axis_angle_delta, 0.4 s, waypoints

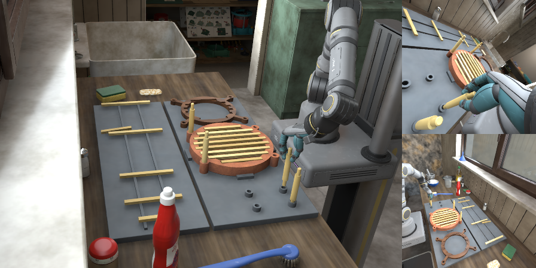R 275 237 132, 0 0 -100, 37 -93 0, 9, tips 13 28 104, 21 50 105, 6 50 105. Base. Camera 793 1138 779, -25 -82 -51, -97 25 6

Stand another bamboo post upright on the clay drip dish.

position: -1.0 -5.2 5.1; rotation: 0.00 -0.02 -1.00 9.6; gripper: 0.0; thumb: 0.1 0.9 -0.3; index: -0.1 -0.5 -0.2; middle: 0.0 -0.5 -0.2
base: 0.0 0.0 0.0
